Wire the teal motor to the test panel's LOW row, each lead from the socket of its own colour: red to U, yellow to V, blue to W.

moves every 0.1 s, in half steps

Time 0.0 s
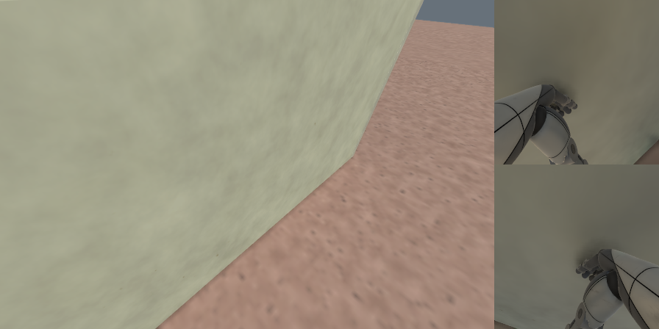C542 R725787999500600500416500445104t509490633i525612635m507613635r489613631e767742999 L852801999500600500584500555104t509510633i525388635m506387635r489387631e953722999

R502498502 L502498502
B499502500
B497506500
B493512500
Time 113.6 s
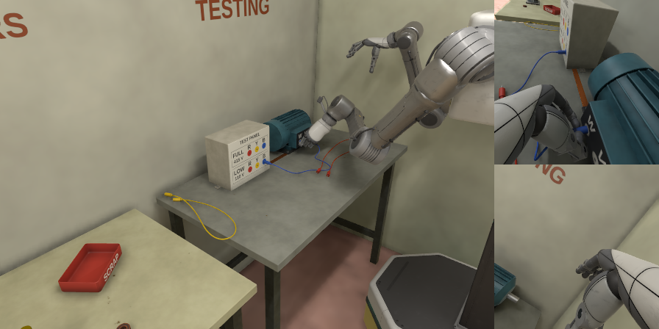C526 R624572643465588532435453560104t509490633i525612635m507613635r489613631e691616595 L557649603468574559561468573000t518461622i519439623m507451567r489453560e597613507

Lt501491497i501508496
Lt501495498i501504498
Lt500500499i500501500
Lt500501500i500499500
hold
Lt500501500i500499499
Lt500501500
Lt499505500i499495500m500500501
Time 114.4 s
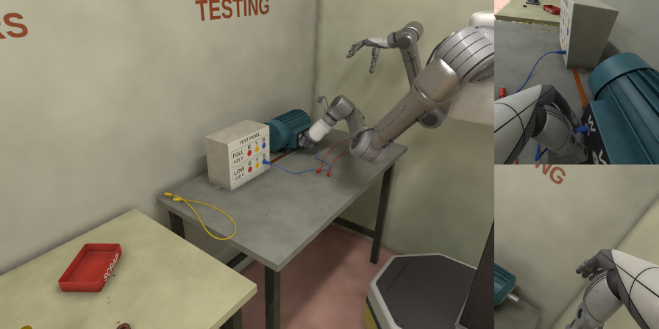C526 R624572643465588532435453560104t509490633i525612635m507613635r489613631e691616595 L558649603468574559561468573003t517463622i519437623m507451567r489453560e597613507

Lt499506500i499493500m500501506r500502505
Lt499504500i499495500r500503507
Lt500501500i500498500m500500506r500501507
L505492495502498500500t500499500m500500506r500501506
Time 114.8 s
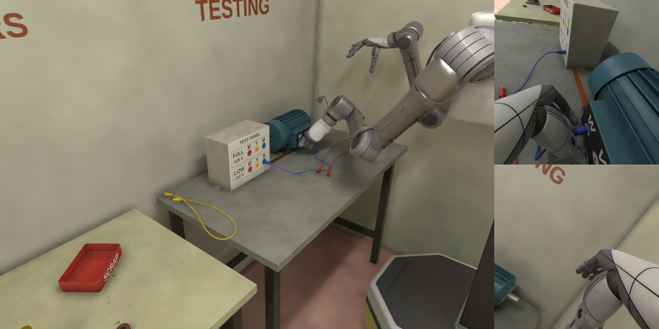C526 R624572643465588532435453560104t509490633i525612635m507613635r489613631e691616595 L558649603468574559561468573010t517468622i518431623m507452574r489455567e597613507

L512484487504498502500m500500506r500501505
L521470476507500507500m500501505e497514477
L530456465509500509500m500500502
L529444447511500507500m500500501
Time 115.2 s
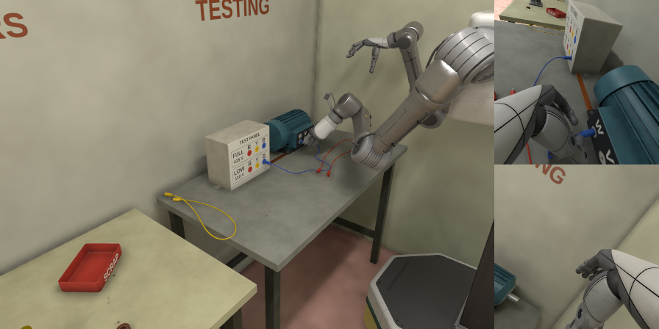C526 R624572643465588532435453560104t509490633i525612635m507613635r489613631e691617595 L562642598465570562562467571009t517467622i518431623m507453580r489456571e597616503

L519434430513500506500
L503430414514500500500e485526430
L487432408513500496500e479520429
L476434404511500491500e478516431
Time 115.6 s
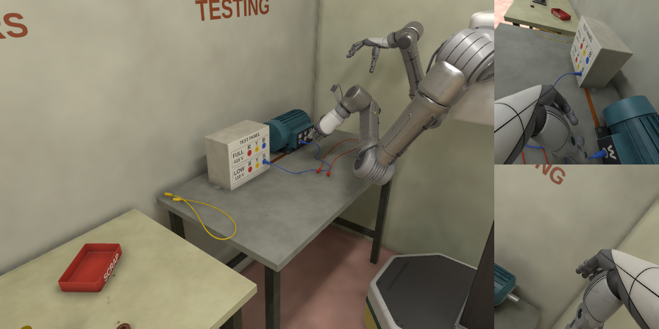C526 R624571643465588532435453560104t509490633i525612635m507613635r489613631e691617595 L562628581466564569562460568009t517467622i518431623m507453580r489456571e595621489

L474436404511500489500e482512433
L473438406511498489500e486510438
L473438408511498491500e493508445
L475442412511500491500e513514459
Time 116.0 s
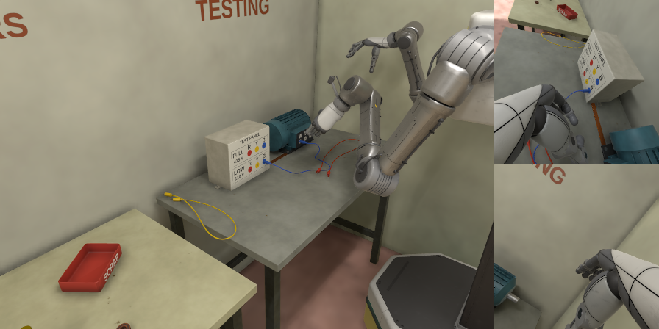C526 R624571643465588532435453560104t509490633i525612635m506613635r489613631e691616595 L557615563470560574559450564009t517467622i518431623m507453580r489456571e593624475

L478448421509500491500e518514470
L482454433507500493500e530514488
L485460446507498495500e555516513
L487470456506498497500e571518531
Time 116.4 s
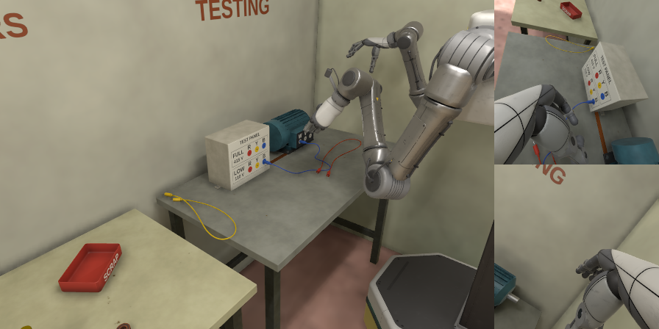C526 R624571643465588532435453560104t509490633i525612635m507613635r489613631e691616595 L554606550474558578556443561009t517467622i518431623m507453580r489456571e600627472

L490478467e564512534
L495486477e543506527
L497494490500498500500e520500515
hold
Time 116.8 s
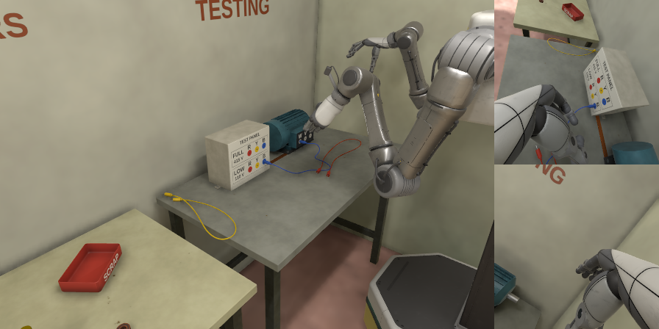C526 R624571643465588532435453560104t509490633i525612635m507613635r489613631e691617595 L553604546474557578555443561009t517467622i518431623m507453580r489456571e609628477

hold
hold
hold
L502498498
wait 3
B500502501
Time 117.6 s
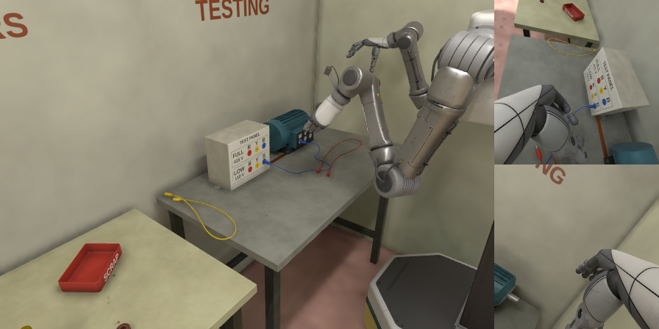C526 R624571643465588532435453560104t509490633i525612635m507613635r489613631e691616595 L553604546474557578555443561009t517467622i518431623m507453580r489456571e609628477

B501509505
B501520512
L497500494 B502532518
B502542524
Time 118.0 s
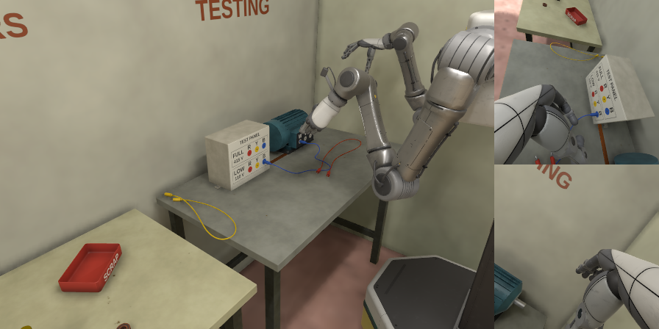C526 R615572637464588530434453558104t509490633i525612635m506613635r489613631e682616590 L547604538471557577553443563009t517467622i518431623m507453580r489456571e605628470

B503550529
B503557534
B503563537
B503568539
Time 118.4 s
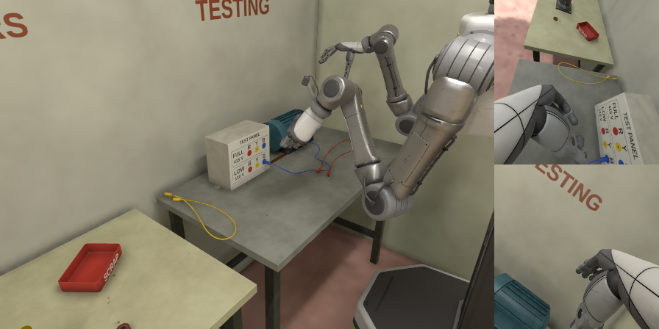C526 R585572613461588527428453552104t509490633i525612635m506613635r489613631e657616573 L526604508464557574547443567009t517467622i518431623m507453580r489456571e591628447

B503571541
B503572542
B503570541
B503567539
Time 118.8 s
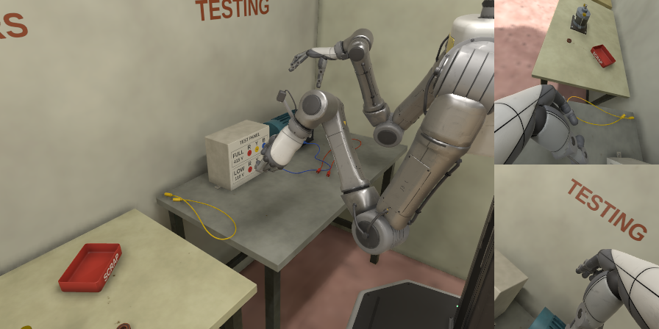C526 R550571579459588523423453543104t509490633i525612635m507613635r489613631e627616548 L504604468456557569539443572009t517467622i518431623m507453580r489456571e576628415

B503562536
B502556533
B502548528
B502540523
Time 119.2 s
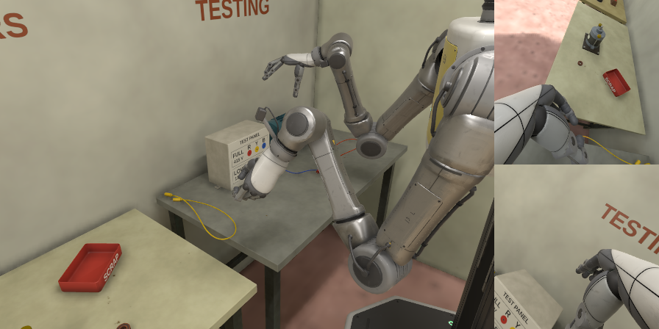C526 R526571549457588519419453535104t509490633i525612635m507613635r489613631e605616526 L490604434450557565532442575009t517467622i518431623m507453580r489456571e567628388

B502530517
L503498504500500500500 B501519511
B501509506
B504507504
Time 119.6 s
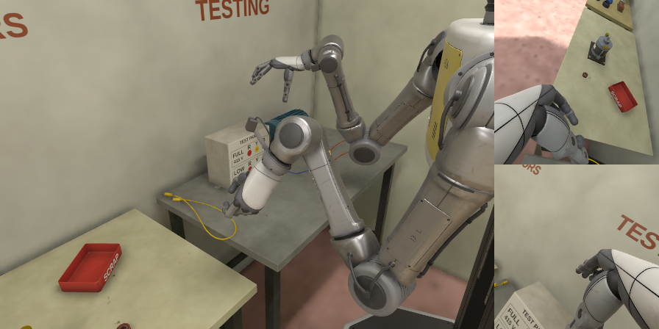C526 R517571537456588517418453532104t509490633i525612635m507613635r489613631e597616516 L486604421447557563529442576009t517467622i518431623m507453580r489456571e564628378

B510515507
B517527512
B523538517
B528546521
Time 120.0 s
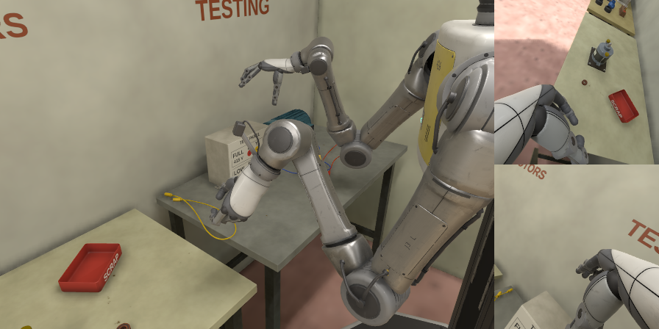C526 R504572527455588515417453530104t509490633i525612635m506613635r489613631e584616508 L477604410445557561527443577009t517467622i518431623m507453580r489456571e556628369

B532553524
B534556526
B534557526
B533555525
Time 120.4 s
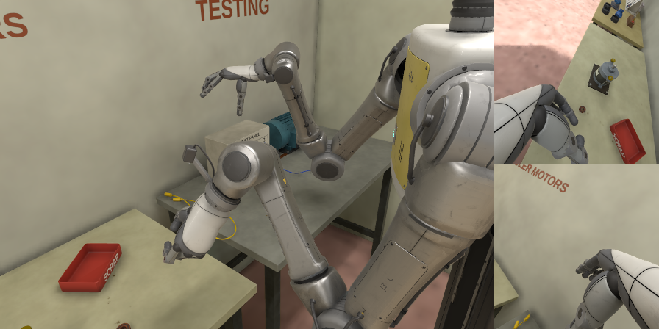C526 R475572501454588512415453523104t509490633i525612635m507613635r489613631e557616489 L457604383441557557521442579009t517467622i518431623m507453580r489456571e539628347

B531550523
B526543521
B521534517
B515524511
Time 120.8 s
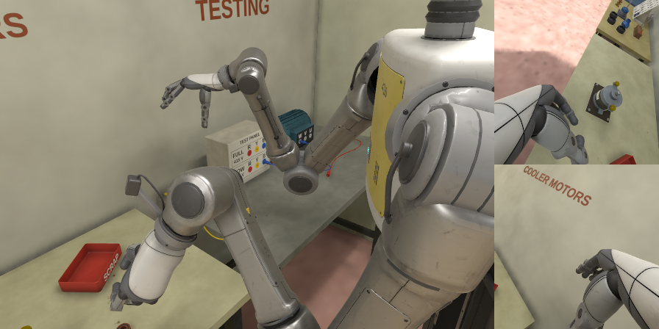C526 R453572478454588510414453518104t509490633i525612635m507613635r489613631e536616471 L442604359438557554516442580009t517467622i518431623m507453580r489456571e526628329

B508512505
hold
hold
hold
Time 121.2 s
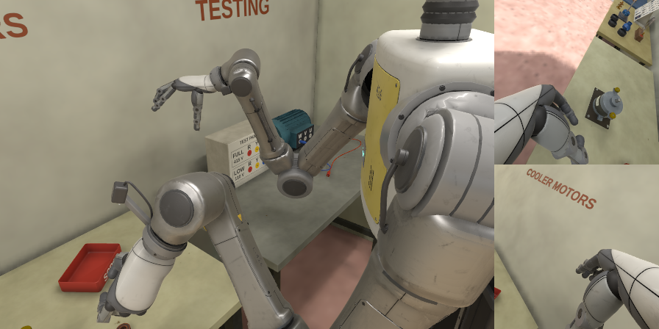C526 R451571475454588509414453518104t509490633i525612635m506613635r489613631e533616468 L440604355437557553516442580009t517467622i518431623m507453580r489456571e524628326

hold
hold
hold
hold
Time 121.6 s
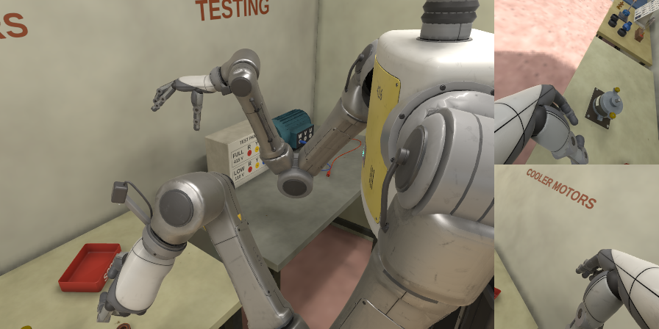C526 R450572475454588509414453517104t509490633i525612635m507613635r489613631e532616468 L439604355437557553515442580009t517467622i518431623m507453580r489456571e524628326

hold
Ri499500500m500497500
Ri497500500m499479497r499486501
Ri494500500m499449481r499458493
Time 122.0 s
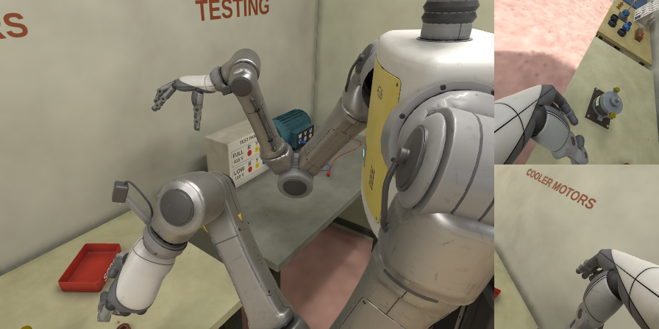C526 R450571475454588509414453518103t509490633i524612635m506607635r488610632e532616468 L440604355437557553515442580009t517467622i518431623m507453580r489456571e524628326

Ri493500500m500441454r500435465
Rm501459451r501446446
Rm501484465r502473452
Rm501497487
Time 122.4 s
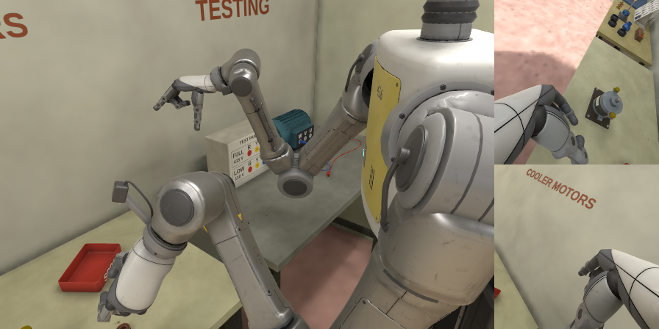C526 R450571475454588509414453518073t509490633i517611635m506548585r489543582e532616468 L440604355437557553515442580009t517467622i518431623m507453580r489456571e524628326

Rm500499496r501499492
Rt500503501i499499500r500501495
R500506502498506502500t501506501i499496501
R499518508494512503500t501509500i499493500
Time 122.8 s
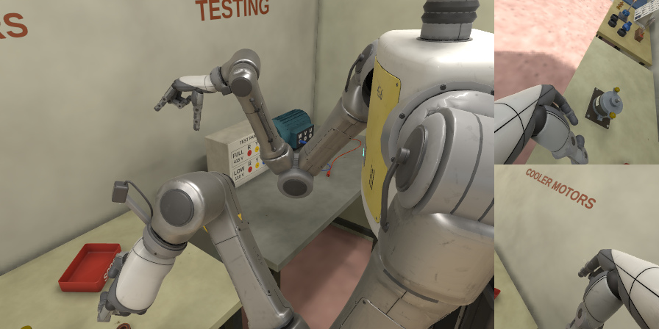C526 R450572475453588509414453519068t509493634i516607636m506547581r489543572e533617468 L440604355437557553515442580009t517467622i518431623m507453580r489456571e524628326

R496532514491520505500t502510500i500492500
R496540520489526507500t501510500i500493499e532524472
R493546521487530506500t502510498i500493499e540524483
R493550523485534508500t502510495i500492496e543520491
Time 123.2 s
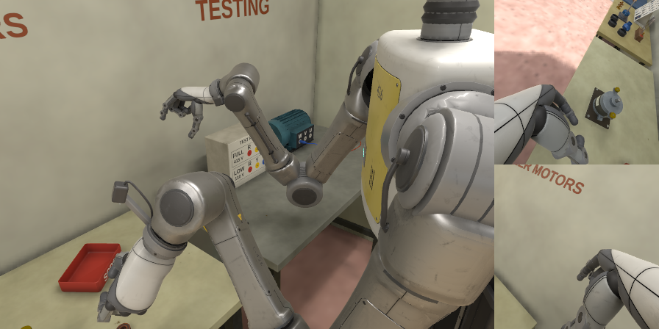C526 R449580479452587510421452537050t511505634i516597635m506547581r489543571e539622463 L440604355437557553515442580009t517467622i518431623m507453580r489456571e524628326

R493552523485534508500t502510492i500490493e541518491
R493554523485534508500t502510490i500490490e535516490
R491552523485534508500t502510493i500490492e529512492
R493552523485534508500t502510496i501490495e525510493
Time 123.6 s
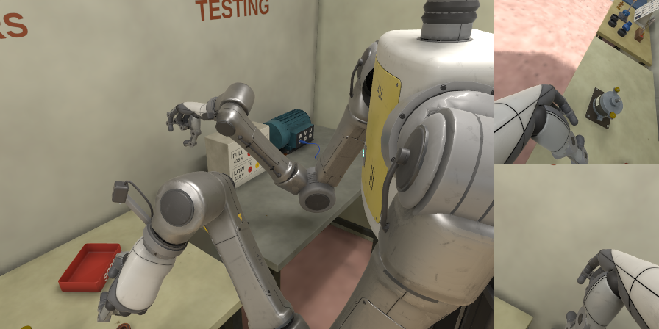C526 R447591485450586512435453561030t514519623i516584625m506547581r489543571e547625461 L440604355437557553515442580009t517467622i518431623m507453580r489456571e524628326

R493552521487534508500i501490498e519508494
R493552523487534508500i501490499e515506496
R491552523485534508500t501502500i501495500e508502499
R491550523485532508500t501503500i501495500e504500500
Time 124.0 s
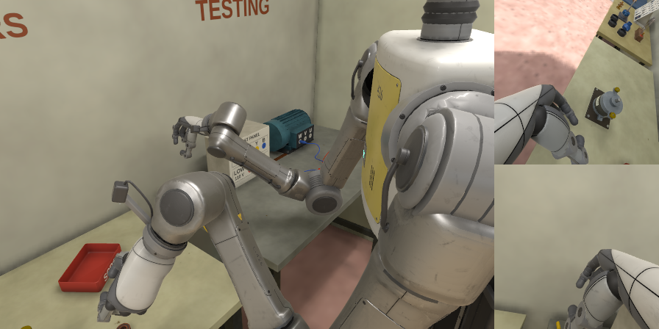C526 R445602490448584516455458579018t515525622i518572624m506546580r489543571e550626460 L440604355437557553515442580009t517467622i518431623m507453580r489456571e524628326

R493552523485532506500t501505500e500498502
R493552523485534506500i500497500e496498503
R493550523485534508500t501505500e491496505
R491550523485534508500t500503499i500496499m500501499e484498496
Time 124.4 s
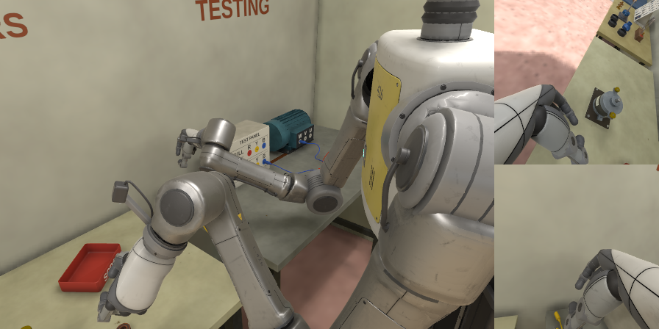C526 R443613495448583519478465591012t516530622i518570624m506546580r489543571e550626461 L440604355437557553515442580009t517467622i518431623m507453580r489456571e524628326

R491550523485534508500t500501500i500499500m500501500e481496492
R491552523485534508500t500501500e478494497
R493552523485534508500i500501500e479490507
R493552525485534506500e474490511
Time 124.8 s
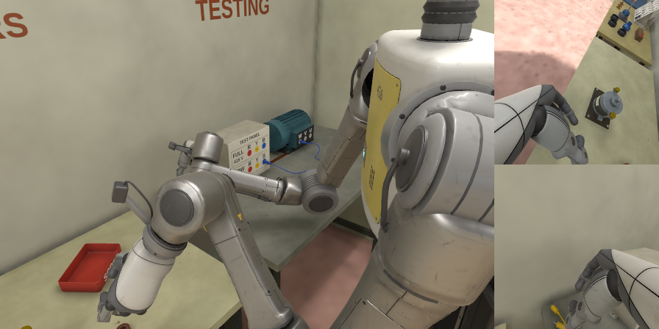C526 R441625500448583522503475597010t517532622i518569624m507547580r489543571e547625460 L440604355437557553515442580009t517467622i518431623m507453580r489456571e524628326

R493550523485534506500e470490500
R491550523485534508500e468490494
R489550521485532508500e468486502
R489550521485530506500e464484502
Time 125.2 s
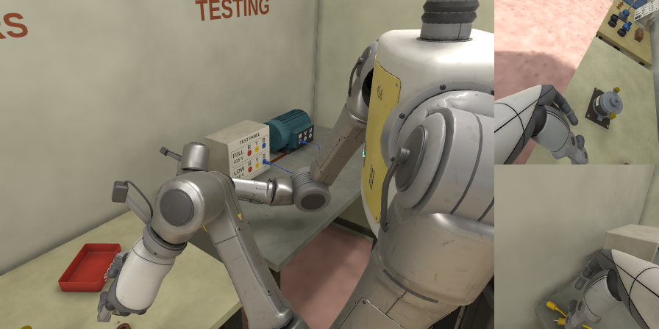C526 R439634505449582526524485596010t517532622i518569623m507547580r489543571e541623460 L440604355437557553515442580009t517467622i518431623m507453580r489456571e524628326

R488548519485528506500e464484502
R486546512487526506500e465484506
R487540510491522505500e467484506
R489534509492518503500
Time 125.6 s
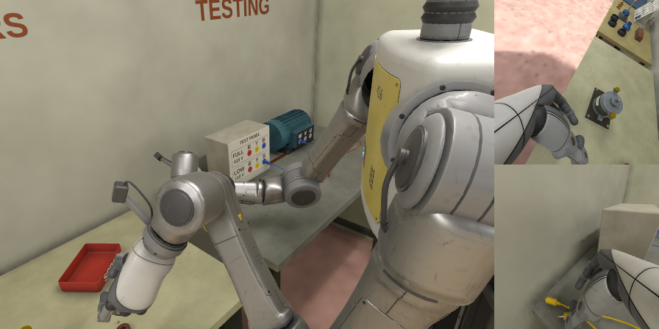C526 R436646509451583528545496589010t517532622i518569623m507547580r489543571e535620461 L440604355437557553515442580009t517467622i518431623m507453580r489456571e524628326

R489524505494512503500
R494518503496508501500
R496508501
R500502500500502500500
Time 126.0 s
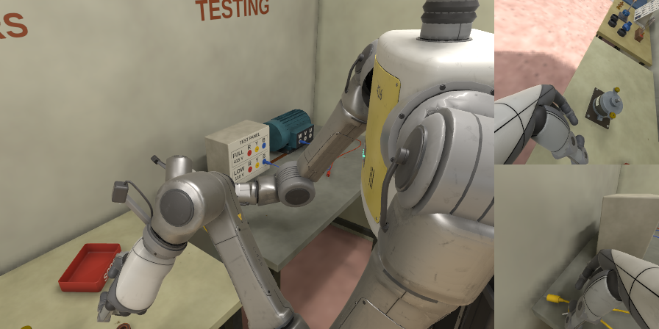C526 R434650510452583529551500586010t517532622i518569623m507547580r489543571e531618460 L440604355437557553515442580009t517467622i518431623m507453580r489456571e524628326

hold
hold
R484500512498494500500
R469506522498490500500
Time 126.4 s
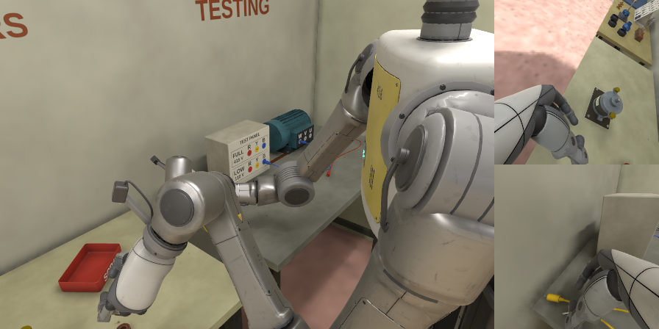C526 R433651511452583528550500587010t517532622i518569623m507547580r489543571e530618460 L440604355437557553516442580009t517467622i518431623m507453580r489456571e524628326

R462512528500488500500
R467520524500488502500
R478524517500492502500
R487526508
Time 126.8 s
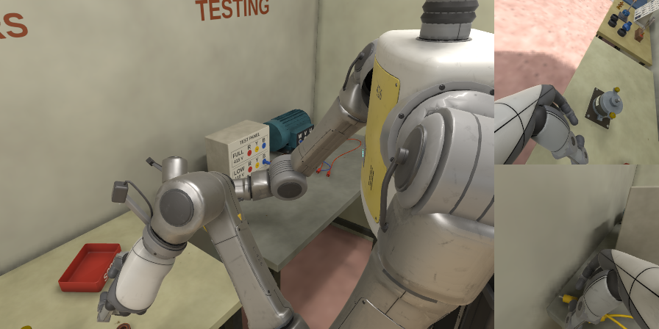C526 R426655516450583524543500590010t517532622i518569623m507547580r489543571e526615463 L440604355437557553515442580009t517467622i518431623m507453580r489456571e524628326

R496524501500498500500
R498518500
R500508500
hold
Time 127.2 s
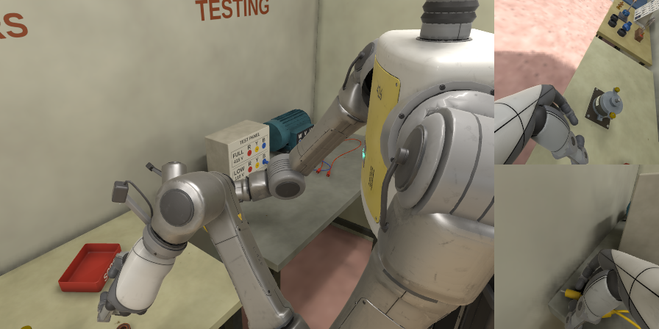C526 R425659516450583523543500590010t517532622i518569623m507547580r489543571e525614463 L440604355437557553515442580009t517467622i518431623m507453580r489456571e524628326

hold
Rt500503500i500497500
Rt501504500i500495500
hold
Rt501504500i501495500
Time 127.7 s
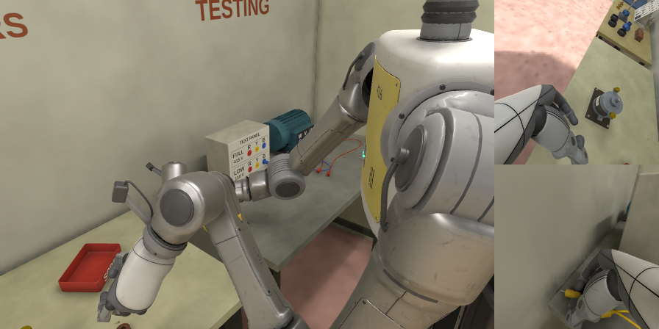C526 R425659516450583523543501590005t517535622i518566624m507547580r489543571e525614463 L440604355437557553515442580009t517467622i518431623m507453580r489456571e524628326

Rt501504500i501495500
Rt501504500i501495500
Rt500504499i500496498
Rt501512496i502488494m500500497r500500497
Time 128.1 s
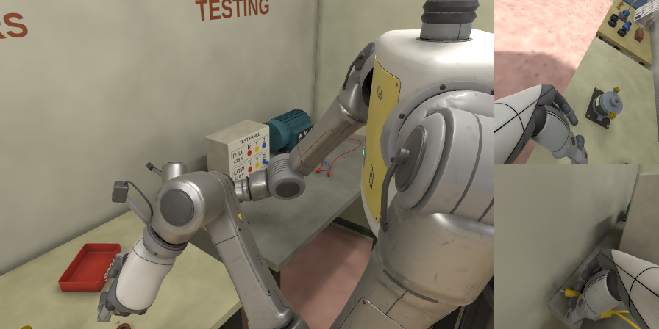C526 R425659516449583523543500590001t518538622i519563624m507547580r489543571e525614463 L440604355437557553516442580009t517467622i518431623m507453580r489456571e524628326

Rt502520492i503481489
Rt502522491i504479488m500500496r500500497
Rt502521491m500500497r500500497
Rt502520491m500500497r500500497
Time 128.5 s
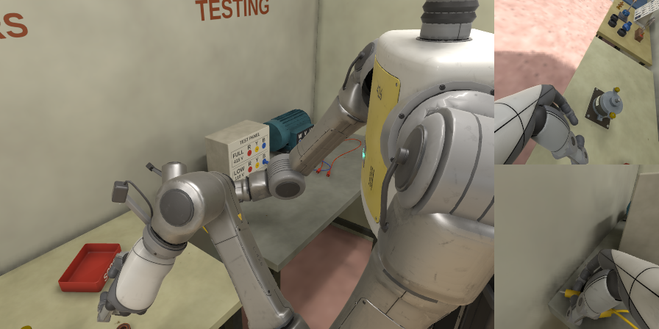C526 R425659516450583523543501590000t518540622i521562624m507547576r489544568e525614463 L440604355437557553515442580009t517467622i518431623m507453580r489456571e524628326

Rt502520491m500500497r500500497
Rt502520491m500500497r500501497
Rt502520491m500500497r500501497
R504488497t502519492i503481489m500500497r500501497
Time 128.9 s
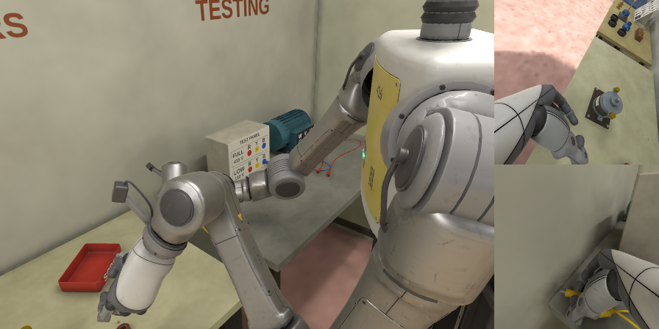C526 R425659516449583523543501590000t518540622i519562623m507547572r489544564e525614463 L440604355437557553515442580009t517467622i518431623m507453580r489456571e524628326

R511468495t502517493i503483490m500500497r500501497
R522446489t502516494i503483491m500500497
R534430482t502516494i502484491m500501498r500501499e528514505
R552424474500502500500t501515494i503484492m500501498r500501499e536520502
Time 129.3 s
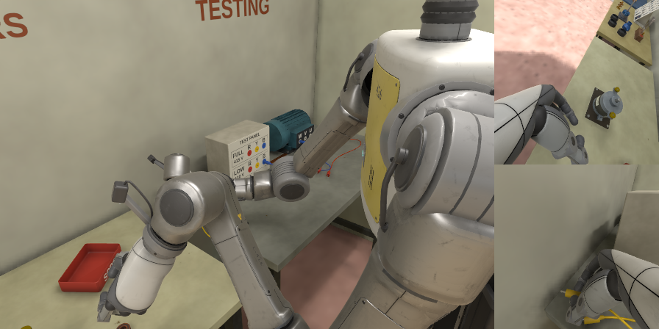C526 R427652515449583523542501591000t518540622i519562623m507548569r489545561e529616463 L440604355437557553515442580009t517467622i518431623m507453580r489456571e524628326

R571428466500506500500t501515494i503485492e545526495
R584436460500506498500t501515494
R588440458500506498500t501515494
R592442459500508498500t501514494
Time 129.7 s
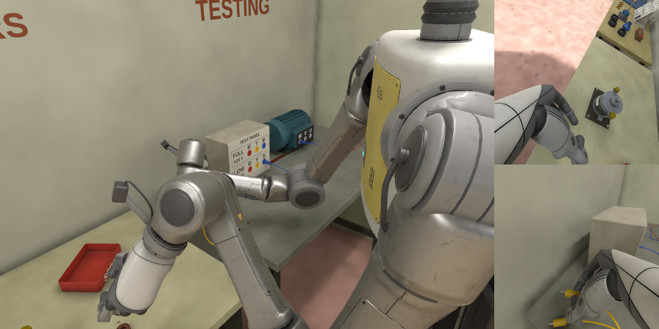C526 R444636507450583525545501589000t518540622i519562624m507548567r489546560e540622461 L440604355437557553516442580009t517467622i518431623m507453580r489456571e524628326

R593444461500508498500t501514494e547522482
R599452466500508498500t501514494e550520486
R606462475500510498500t501514494e556518489
R610476487500510498500t501514495e564518490
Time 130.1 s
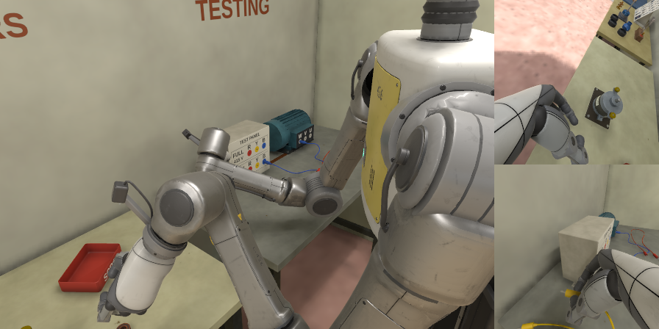C526 R464627500452583528550500586000t518540622i519562624m507548567r489546560e551627458 L440604355437557553516442580009t517467622i518431623m507453580r489456571e524628326

R613490498498512498500t501514495e572518491
R614502510498512498500t501514495e581516494
R610512520500512498500t501514494e587512495
R609520532500512498500t501514494e593508497
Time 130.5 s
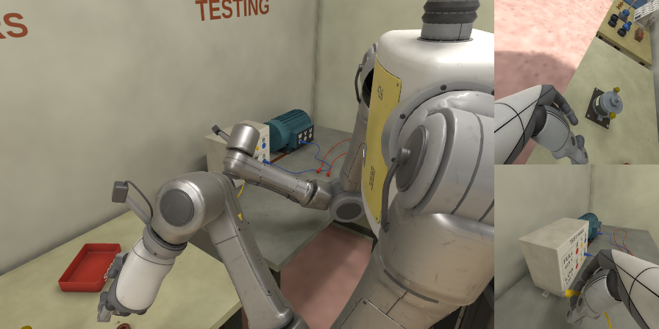C526 R487626502455584530557501582000t518540622i519562624m507548567r489546560e568630456 L440604355437557553516442580009t517467622i518431623m507453580r489456571e524628326

R606526541502510498500t501514494e597502500
R599526551502510500500t501514495e596496504
R589528559504510502500t501514495e586494492
R580528568504510502500t501514495e569496478
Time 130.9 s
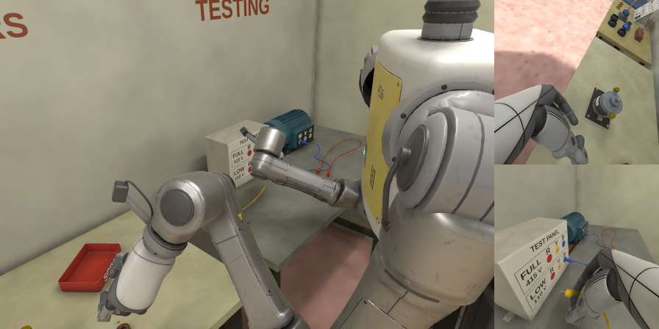C526 R507632512456583534562500578000t518540622i519562624m507548567r489546560e588630456 L440604355437557553516442580009t517467622i518431623m507453580r489456571e524628326

R574528572504508502500t501514494e559494483
R562528572504508502500t501514494e552490500
R550530571504506502500t501514494e542490515
R530534564502506500500t501514495e522492521
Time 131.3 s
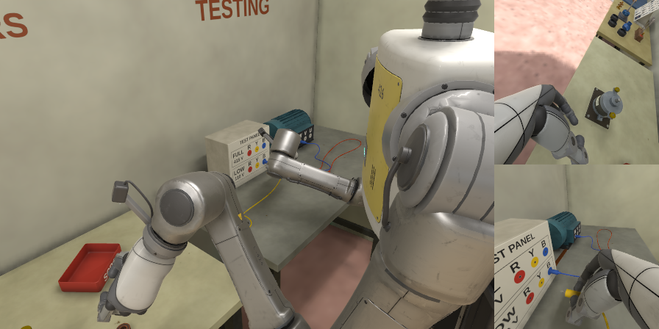C526 R520638528457582538566500575000t518540622i519562624m507548567r489546560e599628455 L440604355437557553516442580009t517467622i518431623m507453580r489456571e524628326

R509536556498506498500t501514495
R488534545497504496500t501514495
R478530534495502493500t501514494
R475524525497502494500t501514494
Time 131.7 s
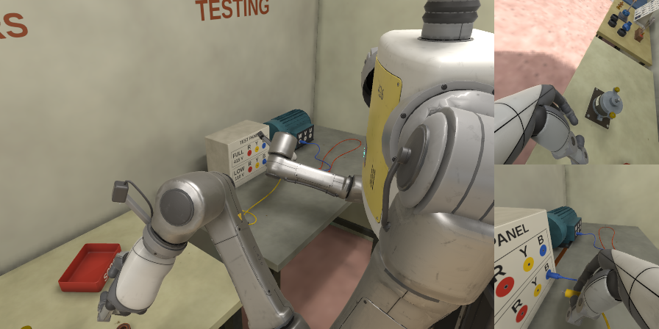C526 R520646538460584537568500573000t518540622i519562624m507548567r489546560e596628460 L440604355437557553515442580009t517467622i518431623m507453580r489456571e524628326

R475516519497502496500t501514494
R480508516t501514495
R487502510t501514495
R493498507t501514495
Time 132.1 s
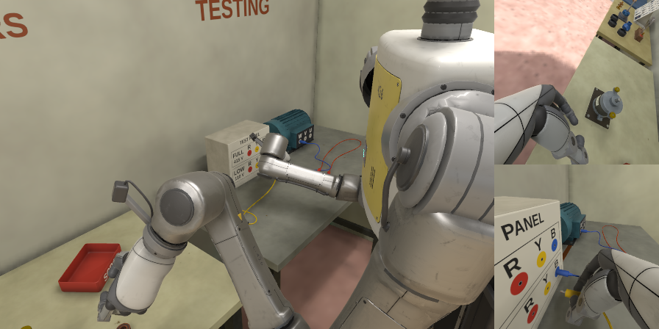C526 R516649541462585536569500572000t518540622i519562624m507548567r489546560e590628463 L440604356437557553515442580009t517467622i518431623m507453580r489456571e524628326

Rt501514494
Rt501514494
Rt501514494
R500498498t501514495
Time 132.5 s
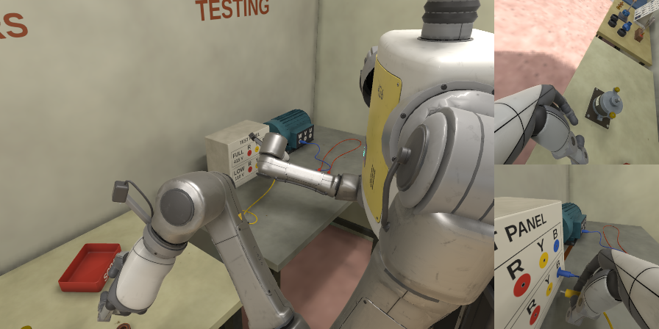C526 R515649542462585536569500573000t518540622i519562624m507548567r489546560e590628463 L440604355437557553516442580009t517467622i518431623m507453580r489456571e524628326

R498498500502498502500t501514495
R494498503503498504500t501514495e503498508
R489498505505498505500t501514494
R487498506505498505500t501514494
